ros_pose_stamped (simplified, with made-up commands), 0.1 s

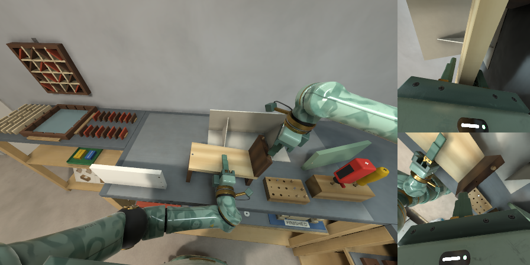R 439 -220 234, 0 15 -99, 86 -50 -8, 0. L 474 -68 108, 100 3 1, 0 16 -99, 36. Base. Head 5 46. Camera 129 6 626, 70 6 -72, 8 -100 0
right_pose: {position: {x: 0.4393, y: -0.2195, z: 0.2343}, orientation: {x: -0.866, y: -0.495, z: -0.036, w: 0.068}}
right_gripper: {position: 0.0000}
left_pose: {position: {x: 0.4742, y: -0.0682, z: 0.1081}, orientation: {x: -0.464, y: 0.531, z: -0.450, w: 0.548}}
left_gripper: {position: 0.0359}
base: {forward: 0.0000, left: 0.0000, turn_left: 0.000}
head: {pan: 0.081, tilt: 0.798}

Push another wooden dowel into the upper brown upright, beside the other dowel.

right_pose: {position: {x: 0.4395, y: -0.2178, z: 0.2219}, orientation: {x: -0.866, y: -0.494, z: -0.035, w: 0.068}}
right_gripper: {position: 0.0002}
left_pose: {position: {x: 0.4746, y: -0.0684, z: 0.1077}, orientation: {x: -0.464, y: 0.531, z: -0.450, w: 0.548}}
